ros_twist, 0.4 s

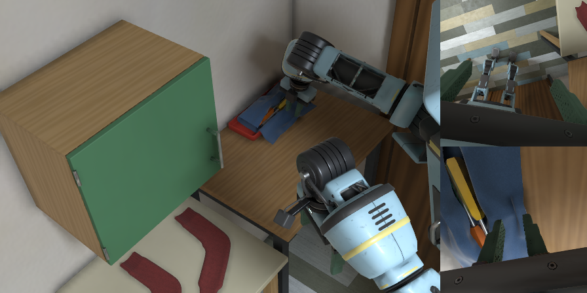R 131 -783 49, 8 -18 -98, -48 85 -20, 26. L 430 -31 414, -1 0 -100, 0 -100 0, 110. Base. Camera 747 514 1266, -19 -70 -69, -94 34 -8

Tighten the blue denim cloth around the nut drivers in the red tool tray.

right_twist: {linear: {x: -0.001, y: 0.004, z: -0.067}, angular: {x: 0.31, y: 0.17, z: 0.00}}
right_gripper: {position: 0.023}
left_twist: {linear: {x: 0.000, y: 0.000, z: 0.000}, angular: {x: 0.00, y: 0.00, z: 0.00}}
left_gripper: {position: 0.110}
cmd_vel: {linear: {x: 0.000, y: 0.000}, angular: {z: 0.000}}
